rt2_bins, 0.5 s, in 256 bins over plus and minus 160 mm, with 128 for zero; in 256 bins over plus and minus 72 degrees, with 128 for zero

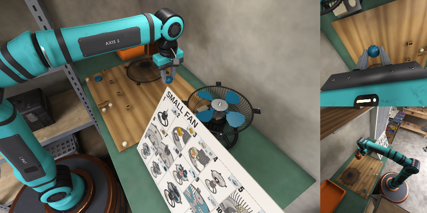R 694 -35 168, 0 1 -100, -100 3 0, 32. Base. Camera 385 -523 637, 31 59 -74, 86 -51 -5

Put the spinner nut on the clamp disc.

0 162 30 154 128 128 182 204 128 128 128
